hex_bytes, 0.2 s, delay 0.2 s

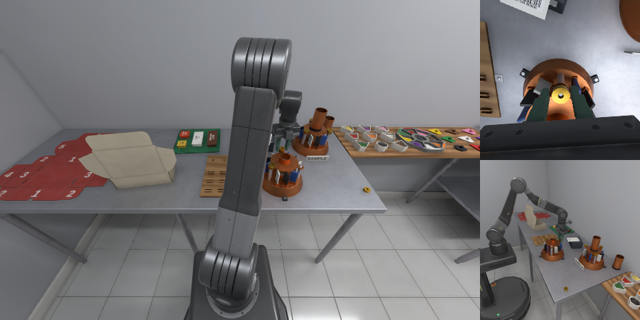R 195 505 638, 0 100 0, 98 0 17, 34. Base. Head -6 42. Camera 646, 0 67 74, 100 0 0

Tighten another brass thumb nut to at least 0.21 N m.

8077FE8007FB80726AB20800800800800800
